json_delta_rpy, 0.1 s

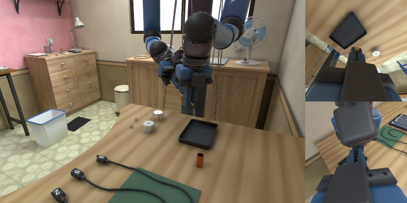R 501 85 162, 61 66 -44, 75 -66 5, 14. L 529 103 124, -13 -9 -99, 57 -82 0, 8. Camera 1061 211 348, -85 -37 -38, -40 92 -2

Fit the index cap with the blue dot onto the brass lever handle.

{"right": {"position": {"x": 0.2, "y": 0.1, "z": -0.6}, "grip": 0.13}, "left": {"grip": 0.00}}
